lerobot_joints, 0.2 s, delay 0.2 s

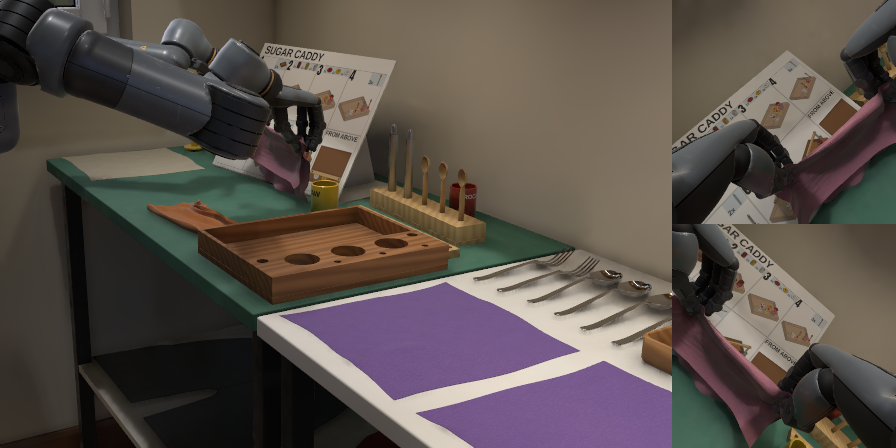R joints 42 57 -51 110 17 -71 75, 661 -204 922, 27 -6 -96, 94 -18 28, 0, tips 17 35 122, 24 48 124, 6 45 123, -13 47 121. L joints 72 37 -74 84 41 -43 53, 723 -33 934, 23 -12 -97, -86 45 -26, 0, tips 18 -44 122, 25 -58 123, 6 -51 125, -13 -51 121. Torso joints 601. Base. Camera -591 -1310 1264, 74 61 -29, 64 -77 2
{"right_j1.pos": 42.2, "right_j2.pos": 57.5, "right_j3.pos": -51.4, "right_j4.pos": 110.2, "right_j5.pos": 17.5, "right_j6.pos": -70.9, "right_j7.pos": 75.0, "right_grip.pos": 0, "right_thumb_x.pos": 16.9, "right_thumb_y.pos": 35.3, "right_thumb_z.pos": 121.9, "right_index_x.pos": 23.5, "right_index_y.pos": 47.9, "right_index_z.pos": 124.1, "right_middle_x.pos": 5.6, "right_middle_y.pos": 45.3, "right_middle_z.pos": 123.5, "right_ring_x.pos": -12.6, "right_ring_y.pos": 47.1, "right_ring_z.pos": 121.3, "left_j1.pos": 71.9, "left_j2.pos": 37.3, "left_j3.pos": -73.6, "left_j4.pos": 84.0, "left_j5.pos": 41.1, "left_j6.pos": -42.6, "left_j7.pos": 52.5, "left_grip.pos": 0, "left_thumb_x.pos": 18.0, "left_thumb_y.pos": -43.7, "left_thumb_z.pos": 122.1, "left_index_x.pos": 24.6, "left_index_y.pos": -58.3, "left_index_z.pos": 123.2, "left_middle_x.pos": 5.6, "left_middle_y.pos": -51.5, "left_middle_z.pos": 124.8, "left_ring_x.pos": -12.9, "left_ring_y.pos": -51.2, "left_ring_z.pos": 120.9, "t1.pos": 601.2, "forward.pos": 0.0, "left.pos": 0.0, "turn_left.pos": 0.0}

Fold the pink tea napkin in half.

{"right_j1.pos": 42.1, "right_j2.pos": 56.0, "right_j3.pos": -52.0, "right_j4.pos": 106.6, "right_j5.pos": 16.8, "right_j6.pos": -68.4, "right_j7.pos": 74.6, "right_grip.pos": 0, "right_thumb_x.pos": 22.2, "right_thumb_y.pos": 68.4, "right_thumb_z.pos": 105.6, "right_index_x.pos": 21.5, "right_index_y.pos": 25.6, "right_index_z.pos": 111.8, "right_middle_x.pos": 5.6, "right_middle_y.pos": 36.1, "right_middle_z.pos": 118.5, "right_ring_x.pos": -13.0, "right_ring_y.pos": 47.0, "right_ring_z.pos": 121.4, "left_j1.pos": 72.3, "left_j2.pos": 34.5, "left_j3.pos": -74.2, "left_j4.pos": 79.3, "left_j5.pos": 42.3, "left_j6.pos": -41.0, "left_j7.pos": 50.7, "left_grip.pos": 1, "left_thumb_x.pos": 22.3, "left_thumb_y.pos": -75.9, "left_thumb_z.pos": 103.0, "left_index_x.pos": 23.2, "left_index_y.pos": -42.5, "left_index_z.pos": 116.0, "left_middle_x.pos": 5.6, "left_middle_y.pos": -38.7, "left_middle_z.pos": 118.5, "left_ring_x.pos": -13.0, "left_ring_y.pos": -51.2, "left_ring_z.pos": 121.0, "t1.pos": 601.2, "forward.pos": 0.0, "left.pos": 0.0, "turn_left.pos": 0.0}
